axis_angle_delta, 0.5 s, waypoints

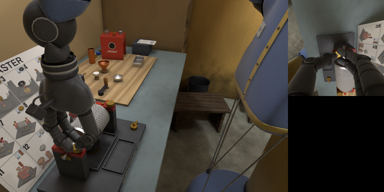R 620 378 949, 0 0 -100, 97 -23 0, 0, tips 0 -8 173, 15 12 176, -15 15 177. Camera 420 673 1293, 13 -83 -55, -98 -18 3

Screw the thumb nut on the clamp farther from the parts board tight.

position: 0.0 0.1 -0.2; rotation: 0.00 0.00 -1.00 46.7; thumb: 0.0 1.4 -0.7; index: 0.0 -1.3 -0.6; middle: 0.0 -1.5 -0.6
